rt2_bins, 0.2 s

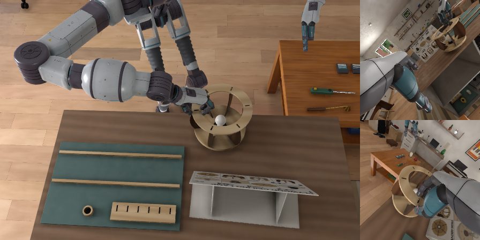R 603 -133 207, 2 5 -100, 29 96 6, 31, tips 21 33 153, 34 84 155, 9 85 154. L 501 435 235, 37 -7 -93, -70 63 -32, 83, tips 21 14 152, 22 -125 154, 8 -54 93. Base. Camera 1276 -447 1394, -48 17 -86, 40 91 -4

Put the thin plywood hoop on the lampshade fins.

0 128 128 125 127 128 128 221 128 128 128 128 128 128 128 128 128 128 128 128 128 128 128 77 128 128 128 128 128 128 128 128 128 128 128 128
